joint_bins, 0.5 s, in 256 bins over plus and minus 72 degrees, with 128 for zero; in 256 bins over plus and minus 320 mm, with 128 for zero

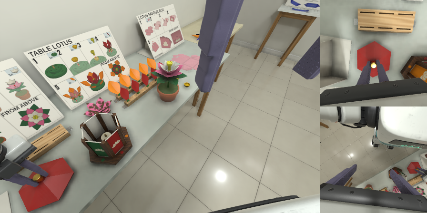R joints -31 139 85 110 -35 105 -105, 263 -155 448, 0 0 -100, 0 100 0, 128. L joints 107 80 -126 126 -99 73 98, 335 352 61, 0 0 -100, 79 -62 0, 21. Torso joints 376. Base. Camera 147 -14 542, 65 -12 -75, -18 -98 0

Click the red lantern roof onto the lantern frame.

128 128 128 128 128 128 128 255 145 132 148 132 151 157 125 0 128 128 128 128
